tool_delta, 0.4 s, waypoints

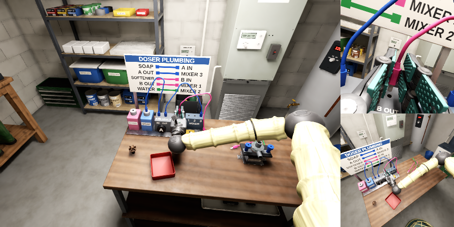R 52 578 733, 9 -6 99, 100 0 -9, 15. Camera 731, 0 63 78, 100 0 0

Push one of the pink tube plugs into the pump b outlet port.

R493502498500499500485
